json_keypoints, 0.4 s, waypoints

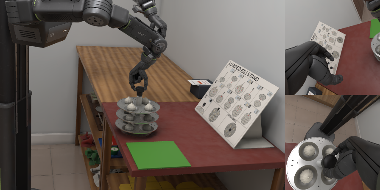R 509 -32 191, 27 -4 -96, -96 11 -27, 20, tips 12 16 104, 12 62 105, 5 37 57, -8 34 51, -18 33 46. L 512 191 350, 0 -1 -100, -97 26 0, 25, tips 12 -13 104, 13 -65 105, 5 -37 62, -8 -34 56, -18 -33 50. Base. Camera 870 -1511 703, -21 92 -33, 96 26 9
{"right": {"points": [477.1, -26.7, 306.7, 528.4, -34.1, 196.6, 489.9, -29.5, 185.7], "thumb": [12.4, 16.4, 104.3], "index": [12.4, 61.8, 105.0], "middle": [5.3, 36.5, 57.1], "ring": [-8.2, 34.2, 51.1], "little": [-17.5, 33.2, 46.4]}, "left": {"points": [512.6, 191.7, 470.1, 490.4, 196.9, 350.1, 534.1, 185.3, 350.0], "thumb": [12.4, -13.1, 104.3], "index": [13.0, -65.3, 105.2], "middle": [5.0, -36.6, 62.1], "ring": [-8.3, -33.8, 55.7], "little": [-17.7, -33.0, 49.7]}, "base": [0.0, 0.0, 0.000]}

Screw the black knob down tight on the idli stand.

{"right": {"points": [499.1, -1.6, 305.3, 515.5, -42.2, 192.9, 506.1, -19.9, 186.3], "thumb": [13.8, 32.8, 100.5], "index": [14.5, 44.9, 101.2], "middle": [5.3, 36.6, 53.6], "ring": [-8.1, 34.2, 48.3], "little": [-17.6, 33.2, 44.0]}, "left": {"points": [513.5, 191.5, 469.5, 491.2, 196.9, 349.6, 535.0, 185.3, 349.5], "thumb": [12.3, -13.2, 104.3], "index": [13.0, -64.7, 105.2], "middle": [5.1, -36.7, 62.1], "ring": [-8.4, -33.8, 54.8], "little": [-17.5, -32.9, 49.8]}, "base": [0.0, 0.1, 0.000]}
